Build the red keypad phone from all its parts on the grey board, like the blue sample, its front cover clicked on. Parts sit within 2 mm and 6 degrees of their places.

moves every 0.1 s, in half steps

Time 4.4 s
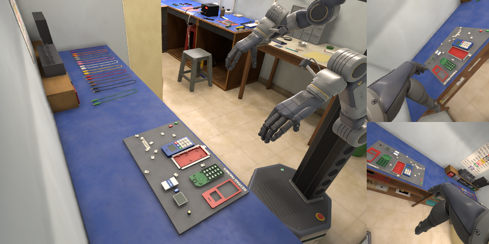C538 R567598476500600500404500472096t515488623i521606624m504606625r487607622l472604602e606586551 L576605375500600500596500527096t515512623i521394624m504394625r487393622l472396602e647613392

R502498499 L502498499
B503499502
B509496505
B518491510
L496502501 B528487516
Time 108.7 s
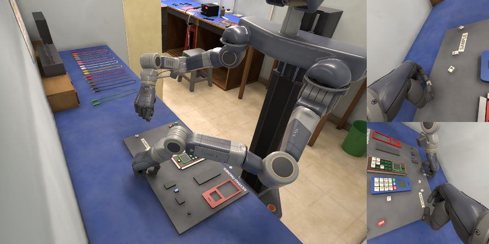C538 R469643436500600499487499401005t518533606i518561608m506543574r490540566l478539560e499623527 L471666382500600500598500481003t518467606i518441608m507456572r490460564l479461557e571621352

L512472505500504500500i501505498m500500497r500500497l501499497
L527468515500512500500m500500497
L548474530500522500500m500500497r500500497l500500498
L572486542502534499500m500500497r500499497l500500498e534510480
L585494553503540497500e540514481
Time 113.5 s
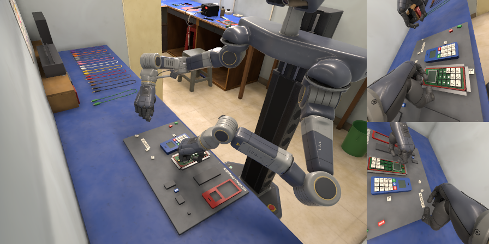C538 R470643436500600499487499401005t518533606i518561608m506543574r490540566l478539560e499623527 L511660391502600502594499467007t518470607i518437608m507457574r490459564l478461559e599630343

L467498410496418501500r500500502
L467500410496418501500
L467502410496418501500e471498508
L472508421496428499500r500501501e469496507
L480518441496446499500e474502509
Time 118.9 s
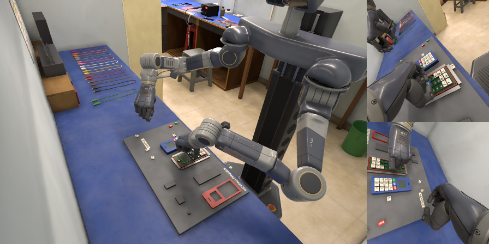C538 R469643436500600499487499401005t518533606i518561608m506543574r490540566l478539560e499623527 L512662403504600501556499417004t518467607i518442608m507455563r490458556l478458551e589628345

L504504501500496500500
L502506499e501498498
L502508499
L502508499
hold
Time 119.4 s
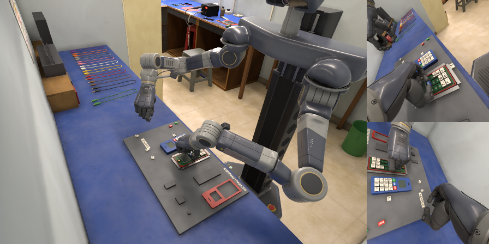C538 R469643436500600499487499401005t518533606i518561608m506543574r490540566l478539560e499623527 L513664403504600501557499418004t518467607i518442608m507455563r490458556l478458551e590628345

hold
hold
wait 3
R513508511500498500500 Lt500497499i500502499
R529520521500494500500 Lt500500499i500501500
R545532535500488500500 Lt500502500i500498500
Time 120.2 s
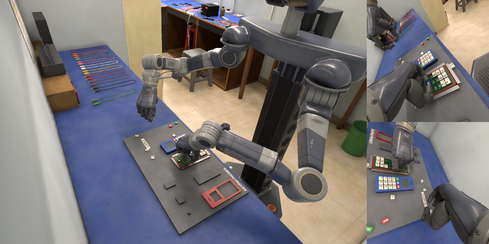C538 R472646438500600499489499401005t518533606i518561608m506543574r490540566l478539560e502625529 L513664403504600501557499418004t518467607i518441608m507455563r490458556l478458551e590628345

R556540545501484502500e550534538 L502498501t500503501i500497500
R561544550502484499500e559536540 L502488501t500502501i500496500m500500501
R564544551502484499500e564536536 L503474497t500499500m500501505r500502503l500501501
R563540549500484500500e568534535 L505456482500494500500t500499499m500501506r500502506l501502505
R561534548500484500500 L510446460501486502500m500500506l500501504
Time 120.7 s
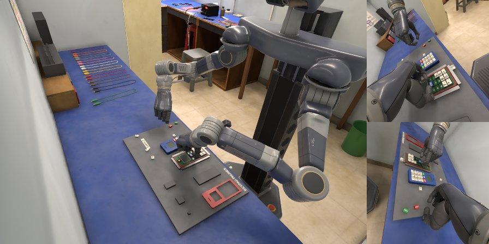C538 R488658452500600499504499400005t518533606i518561608m506543574r490540566l478539560e519636540 L513658402504600501559499419007t518469607i518437608m507456567r490460559l478460553e590626343

R548532539502488499500 L517460433499476502500m500500506l500501503
R534530526502492499500 L521482411499468502500i500500499m500501505r500500502l501502503
R518522512499494498500 L520492401498466501500r500500502l501501503e567496481
R507512502 L520490401498466501500r500500502
R500506500 L521480403499466502500m500500501r500500502
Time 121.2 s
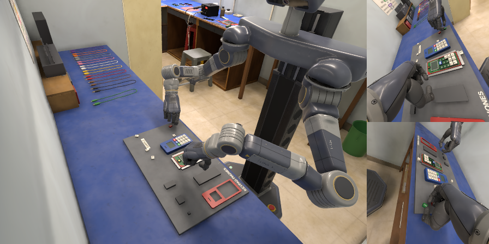C538 R496664458500600499511499401005t518533606i518561608m506543574r490540566l478539560e530640543 L518652378502600501579499439006t518469606i518437608m507457573r490460564l479461558e606625338

L523470404499466502500r500500502l500500502
L523466404498466501500r500500502e547482489
L520466407498466501500e539478489
L517474427498472501500e525482493
L513482451498482501500
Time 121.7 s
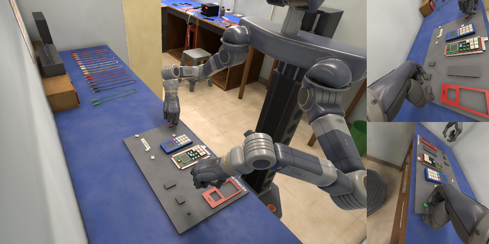C538 R496665458500600499511499401005t518533606i518561608m506543574r490540566l478539560e530640543 L523644354500600500594500466006t518469606i518437607m507457574r490460566l478461560e618621336

L506490476498492501500
L502496493
hold
L501500502500500500500
hold
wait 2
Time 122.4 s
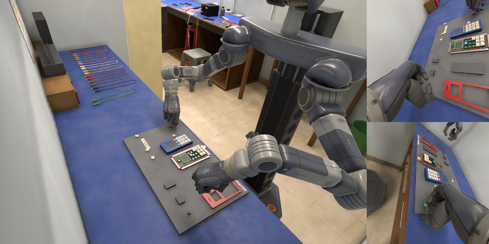C538 R496665458500600499511499401005t518533606i518561608m506543574r490540566l478539560e530640543 L524643350500600500595500470006t518469606i518437607m507457574r490460566l478461560e619621336

R504500501502502501500 L502498501
R506502498
R504504499
R502506499
R501506502
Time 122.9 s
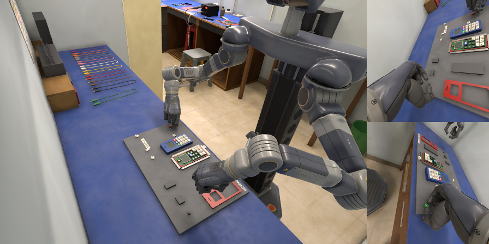C538 R496666458500600501510501401005t518533606i518561608m506543574r490540566l478539560e530641543 L524643350500600500595500470006t518469606i518437607m507457574r490460566l478461560e619621336

hold
hold
R502500499
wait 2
Rt500504500i501496500
Rt500505500i501495500
Ri501495500
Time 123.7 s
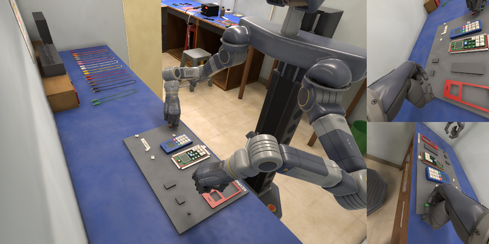C538 R496666458500600501510501401000t518536606i519558608m506543574r490540566l478539560e530641543 L524643350500600500595500470006t518469606i518437607m507457574r490460566l478461560e619621336

Ri500495500
Rt500499499i500498498
Rt500502497i500496497m500500497r500500497l501501498
R501498502t501503497i501496497
R502488501t501505497i501496498m500500497r500500497l501500497
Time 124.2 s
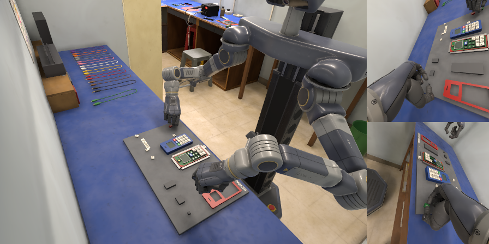C538 R496666458500600501510501401000t518535606i519556608m506543572r490540564l479540558e530641543 L524643350500600500595500470006t518469606i518437607m507457574r490460566l478461560e619621336

R504478499500502500500m500500497r500500497l501500498
R506472484500510500500t500505498m500500497r500500497l500500498
R511472466500520500500m500500497r500500497l500500498
R519482441499532498500m500500497r500500497l500500498
R526492422499544498500
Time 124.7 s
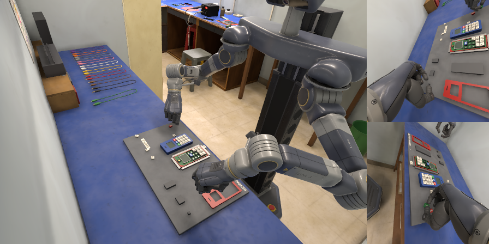C538 R498660450501600501495501400000t518535606i519557608m506544567r490540560l479540555e525641540 L524643350500600500595500470006t518469606i518437607m507457574r490460566l478461560e619621336

R530496413500550500500m500500497r500501497l500501498
R529496411498550501500
R530498413498550499500
R531498415499550498500m500501498r499501499l500501498e451514397
R529498415499550498500e452506385
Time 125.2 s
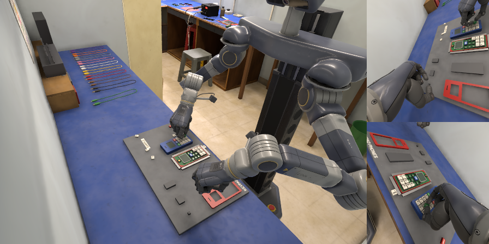C538 R506660426503600500450501413000t518535606i519557608m506544564r490541557l478541552e513646517 L524643350500600500595500470006t518469606i518437607m507457574r490460566l478461560e619621336

R528500413498552499500e462502376
R528500413498552499500r500502499e472496369
R529500417498548501500e485488371
R525502433498538501500
R519504455498526501500
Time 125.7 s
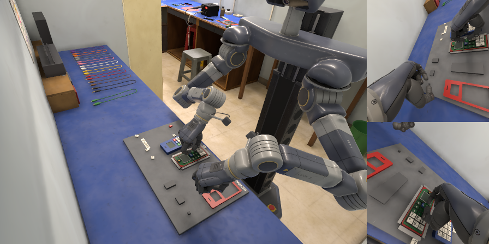C538 R514660403503600498418501443001t518535606i519557608m506545563r490543556l478541551e507645484 L524643350500600500595500470006t518469606i518437607m507457574r490460566l478461560e619621336

R509506479498512501500
R503508495
R501506504
R501502504
hold
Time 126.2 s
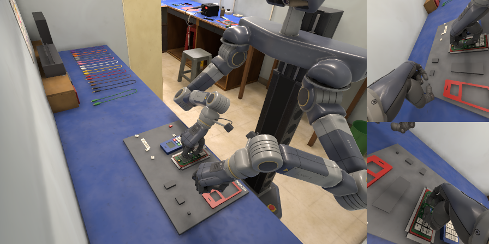C538 R515662400503600497415501448001t518535606i519557608m506545563r490543556l478541551e508645481 L524643350500600500595500470006t518469606i518437607m507457574r490460566l478461560e620621336

R501500502500500500500
hold
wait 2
R502500501500508500500
R504500501500514500500
R502504501500510500500
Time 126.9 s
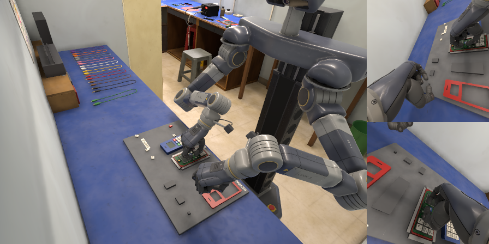C538 R515662400503600497412501453001t518535606i519557608m506545563r490543556l478541551e508645479 L524643350500600500595500470006t518469606i518437607m507457574r490460566l478461560e620621336

R501506502
R501508502
R501508502
hold
hold
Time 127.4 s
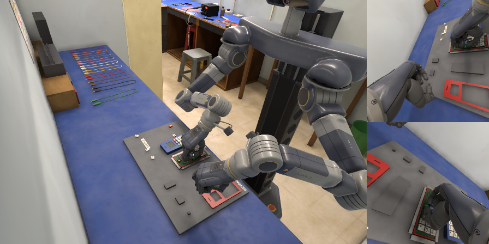C538 R515664400503600497411501454001t517535606i519557608m506545563r490543556l478541551e509646479 L524643350500600500595500470006t518469606i518437607m507457574r490460566l478461560e620621336

R501500504
hold
hold
Rt501504498i500497498
Rt500501500i500499500
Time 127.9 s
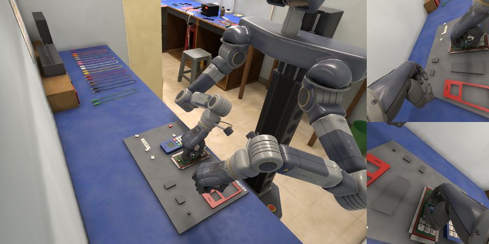C538 R515664400503600497411501454001t518535606i519557608m506545563r490543556l478541551e509646480 L524643350500600500595500470006t518469606i518437607m507457574r490460566l478461560e620621336

Rt500499500i500501500
Rt500498500i500502500
Rt500497500i500503500
Rt500499500i500504500m500499504r500498504l500500502
R501498502m500499507r500499503l500499503
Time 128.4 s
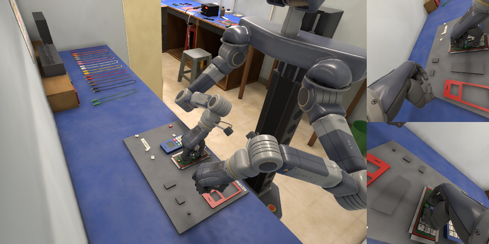C538 R515664400503600497411501454004t518533606i519560608m506544565r490542558l478541552e509646480 L524643350500600500595500470006t518469606i518437607m507457574r490460566l478461560e620621336

R501490502i499501500m500499508r500498507l501498506
R499484504500498500500i499500500m500500506
R494480516500484500500m500500504r500500504l500500503
R486482533500468500500r500500502l500500502e484496556
R476488554500446500500m500500502r500500502l500500502e486500601
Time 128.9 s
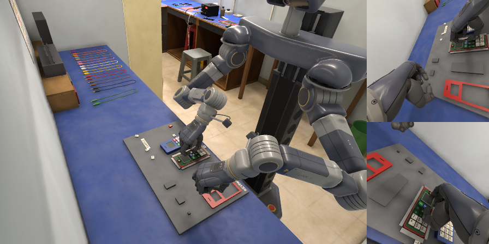C538 R513660405503600498421501439004t518533606i518561608m506543573r490541564l478540558e507645485 L524643350500600500595500470006t518469606i518437607m507457574r490460566l478461560e620621336

R467494569501428502500e499502633
R464496578501420502500e513498639
R464498580500416500500r500499501e519486630
R464498578498414501500
R462500579499416502500
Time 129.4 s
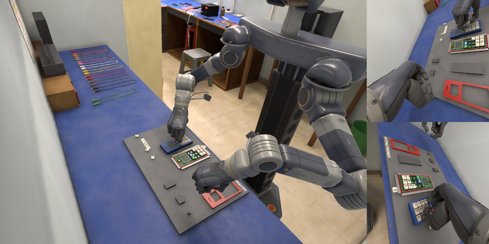C538 R502660426502600500487500401004t517533606i518561608m506543574r490540566l478540559e510642519 L524643350500600500595500470006t518469606i518437607m507457574r490460566l478461560e620621336

R460500580501416502500
R462500579500416500500
R462500579500416500500
R464504578500416500500
R471512562500432500500
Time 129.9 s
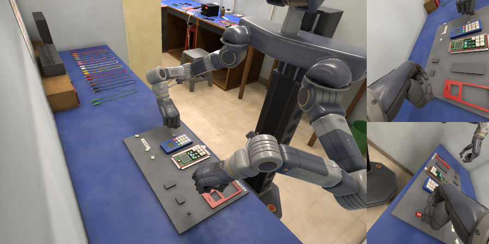C538 R492661447500600499560500420004t517533606i518561608m506543574r490540566l478540559e508633530 L524643350500600500595500470006t518469606i518437607m507457574r490460566l478461560e620621336

R481520543500452500500
R490520524502474499500
R496514509
hold
R502502501500500500500
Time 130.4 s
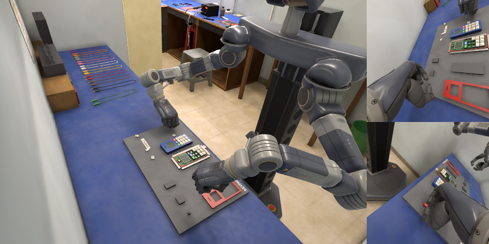C538 R490665451500600500572500431004t517533606i518561608m506543574r490540566l478540559e507632529 L524643350500600500595500470006t518469606i518437607m507457574r490460566l478461560e620621336

hold
hold
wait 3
R501500498
R503502497
R504504499502500501500
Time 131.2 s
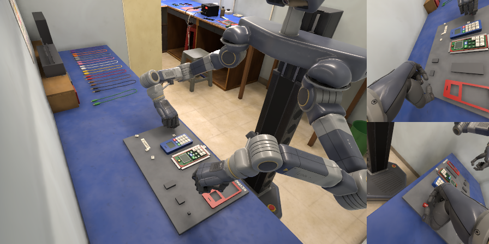C538 R490665451500600500572500431004t517533606i518561608m506543574r490540566l478540559e507633529 L524643350500600500595500470006t518469606i518437607m507457574r490460566l478461560e620621336

R504506499
R502504499500500500500
R502504501
R501502502
hold
hold
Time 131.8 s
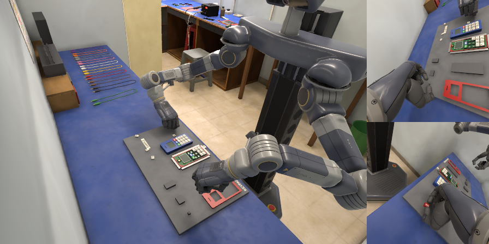C538 R490666451500600500572500431004t517533606i518561608m506543574r490540566l478540559e507633529 L524643350500600500595500470006t518469606i518437607m507457574r490460566l478461560e620621336

hold
Rt500505500i501495500
hold
Ri501495500
Rt500497500i500499499
Rt500500498i500497498m500500499r500501499
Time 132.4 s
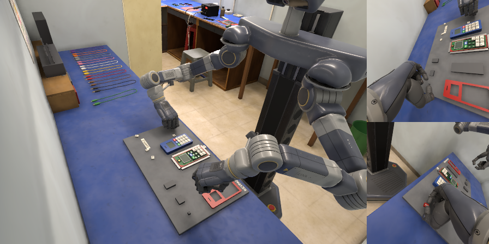C538 R490666451500600500572500431000t517535606i519557608m506543574r490540566l478540559e507633529 L524643350500600500595500470006t518469606i518437607m507457574r490460566l478461560e620621336

Rt501503497i501496497m500500497r500500497l501500497
R502494501i501496498
R502482501i501495498m500500497r500500497
R506472492500492500500t500504499m500500497r500500497l500500498
R512470476500480500500m500500497r500500497l500500498e466474476
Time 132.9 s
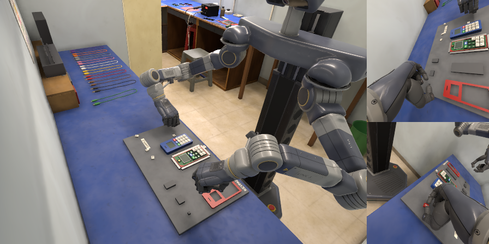C538 R491662449500600500575500434000t518534606i519556608m506543569r490540562l479540555e505632528 L524643350500600500595500470006t518469606i518437607m507457574r490460566l478461560e620621336

R521476457500464500500m500500497r500500497l500501498e451468451
R532488435502444499500e442470418
R538494421502434499500m500500497r500501497l500501498e444470393
R542498418502432499500e451464383
R542498420500430500500t500505497m500500497l500501498e458448379
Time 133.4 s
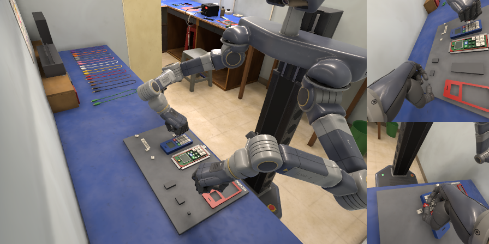C538 R500660430500600502599500485000t518534607i519556608m506543565r490541558l478541552e491622505 L524643350500600500595500470006t518469606i518437607m507457574r490460566l478461560e620621336

R541498422500430500500m500501498r500501498l500501498e471444373
R540498420501432502500e486440367
R542500420501432502500e502436363
R537502430501440502500m500501499r499502499e516444377
R525504449500456500500e524470406
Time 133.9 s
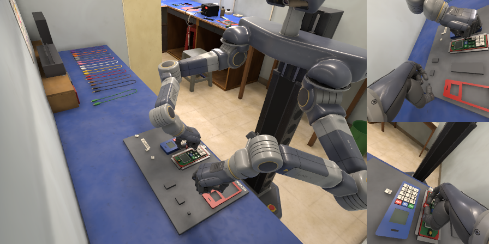C538 R510660409498600503590501545001t517534606i519556608m506545563r490542556l478542551e489606470 L524643350500600500595500470006t518469606i518437607m507457574r490460566l478461560e620621336

R515504473500474500500
R506508492
R502508501498498501500
hold
R501500502
hold
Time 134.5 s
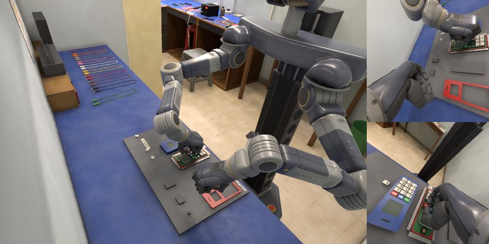C538 R512662407497600502586501552001t517534606i519556608m506545563r490543556l478542551e492606463 L524643350500600500595500470006t518469606i518437607m507457574r490460566l478461560e620621336

hold
hold
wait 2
R502500501500506500500
R504500501500512500500
R505502503
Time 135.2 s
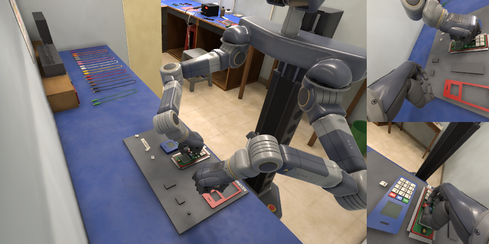C538 R512662406498600503588501548001t517534606i519556608m506545563r490543556l478542551e492606464 L524643350500600500595500470006t518469606i518437607m507457574r490460566l478461560e620621336

R503506503
hold
R501502502
R501502502
hold
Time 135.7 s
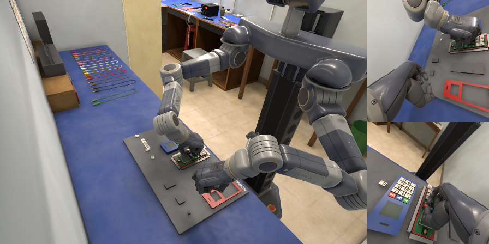C538 R512663406498600503588501547001t517534606i519556608m506545563r490543556l478542551e492607464 L524643350500600500595500470006t518469606i518437607m507457574r490460566l478461560e620621336

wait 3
Rt500503499i500498499
Rt500500501i500499500
Rt500498500i500502500
Rt500496501i500503500
Rt500497499i499505500m500500501r500499501l500500501
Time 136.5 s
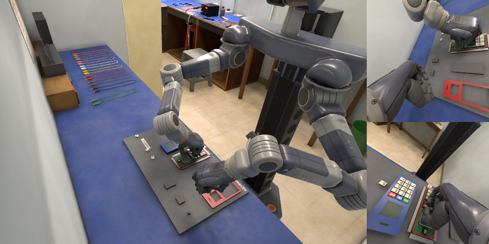C538 R512663406498600503588501547004t517533607i519557608m506545563r490543556l478542551e492607464 L524643350500600500595500470006t518469606i518437607m507457574r490460566l478461560e620621336

Rt500500499m500499505r500498504l500498504
R501494502t500501499m500499506l500499503
R501488502t500501500m500500506r500499507l501498505
R500484506500510500500m500500506l500500503
R495484512500526500500m500500502l500500503
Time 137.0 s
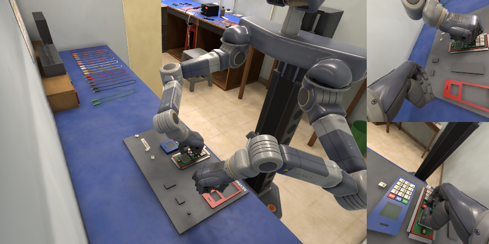C538 R512662406498600503589501546005t517532606i518561608m506544569r490541562l478540556e491606465 L524643350500600500595500470006t518469606i518437607m507457574r490460566l478461560e620621336

R491488519500548500500m500500502r500500502l500500502e480504557
R487494527498572499500m500500502r500500502e476512585
R482496532498586499500l501500501e480522609
R482498534498590499500l501500501e490526615
R484500531500590500500m500500501e500524614
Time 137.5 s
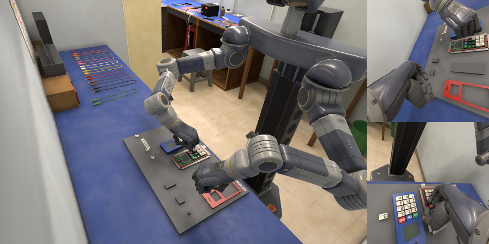C538 R508660413500600503598501479005t517532606i518561608m506544573r490541566l478540558e486610489 L524643350500600500595500470006t518469606i518437607m507457574r490460566l478461560e620621336

R484500531500588500500e510520611
R484498531498588501500l500499501e518514611
R484498531498590501500e525510605
R484500531498590501500e530506593
R484500531498590501500e532496585
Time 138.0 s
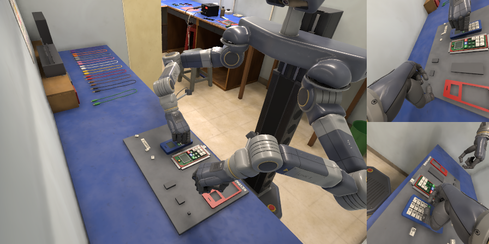C538 R503660420501600502555501416005t517532606i518561608m507544574r490541566l478539560e491614519 L524643350500600500595500470006t518469606i518437607m507457574r490460566l478461560e620621336

R484498531500590500500e528488571
R484498531500588500500
R486500531500588500500
R485500529500590500500
R483500530501592502500
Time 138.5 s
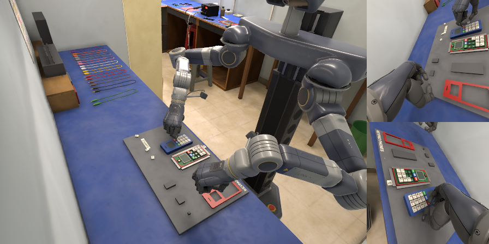C538 R498660430502600500465500406005t517532606i518561608m507544574r490541566l478539560e498614532 L524643350500600500595500470006t518469606i518437607m507457574r490460566l478461560e620621336

R481502530501592502500
R484506525501580502500
R489512520502560501500
R495518512502536501500e495518474
R500522506
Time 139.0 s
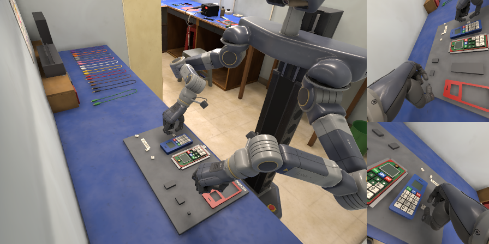C538 R495662435500600499416499445005t517532606i518561608m507544574r490541566l478539560e500625527 L524643350500600500595500470006t518469606i518437607m507457574r490460566l478461560e620621336

R501518504502504499500
R501508502
hold
hold
hold
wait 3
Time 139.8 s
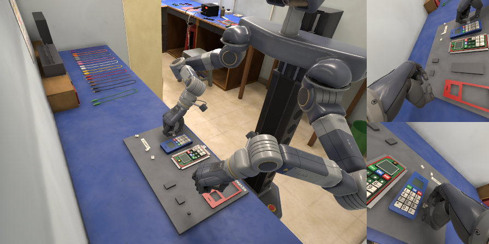C538 R494665435500600500415500447005t517532606i518561608m507544574r490541566l478539560e500625526 L524643350500600500595500470006t518469606i518437607m507457574r490460566l478461560e620621336

R502504501
R502510501501500502500
R502508499
R502504499
hold
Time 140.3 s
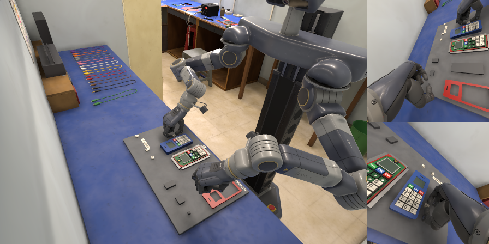C538 R495666435500600500415500447005t517532606i518561608m507544574r490541566l478539560e500626526 L524643350500600500595500470006t518469606i518437607m507457574r490460566l478461560e620621336

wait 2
Rt500505500i500495500
hold
Ri501495500
Rt500498500i500499500
Rt501500498i501497498l501500499
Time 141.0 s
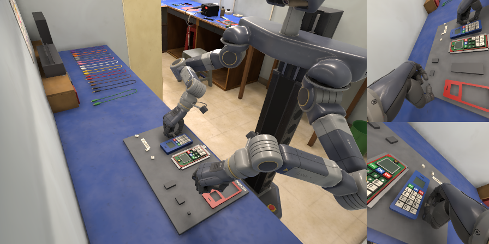C538 R495666435500600500415500447000t517535607i518557609m507544574r490541566l478539560e500626526 L524643350500600500595500470006t518469606i518437607m507457574r490460566l478461560e620621336

Rt501503497i501495497m500500497r500500497l501500497
R501496502i501495497
R501488502m500500497r500500497l501500497
R502480501t500505498m500500497r500500497l501501497
R502474501m500500497
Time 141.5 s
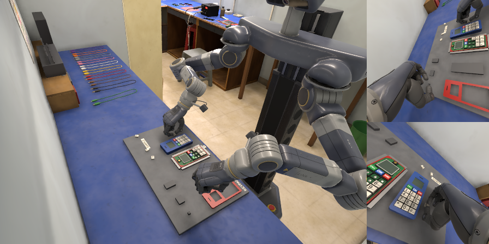C538 R495664435500600500415500447001t518535606i519556608m507544570r490540562l479539556e500626526 L524643350500600500595500470006t518469606i518437607m507457574r490460566l478461560e620621336

R507476494m500500497r500500497l500500498
R516480481m500500497r500501497l500500498
R530488467499502498500e477502446
R544494450m500500497r500501497l500501498e474506422
R551498438498502499500e478512406
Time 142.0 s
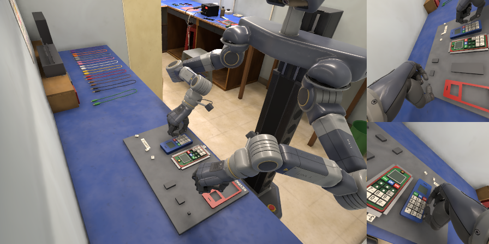C538 R501660428501600500415500447001t517535606i519556608m507544566r490541558l479540553e495626514 L524643350500600500595500470006t518469606i518437607m507457574r490460566l478461560e620621336

R555498435e484514403
R555498437497502497500i501495498m500501498r500501499l500501499e492510403
R555500437
R547502446498500499500
R534504459498500499500
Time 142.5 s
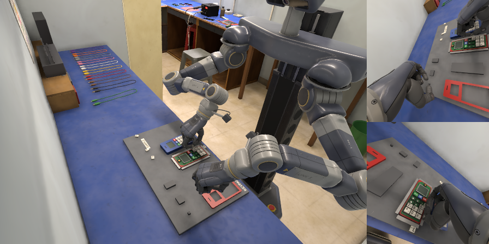C538 R515660411503600498414501448001t517535606i519556608m507545563r490542556l478541551e494629488 L524643350500600500595500470006t518469606i518437607m507457574r490460566l478461560e620621336

R521506478
R509508493
R502508501
hold
hold
